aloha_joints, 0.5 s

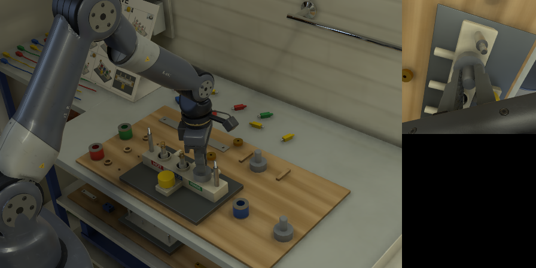R joints -4 46 87 0 47 -128, 526 30 857, 1 0 -100, -75 -66 -1, 17. Torso joints 500. Base. Camera -160 -925 1768, 48 66 -57, 78 -62 -7
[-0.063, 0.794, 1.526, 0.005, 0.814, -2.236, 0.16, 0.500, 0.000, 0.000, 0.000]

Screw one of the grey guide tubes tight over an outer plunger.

[-0.064, 0.792, 1.535, 0.003, 0.801, -1.472, 0.00, 0.500, 0.000, 0.000, 0.000]
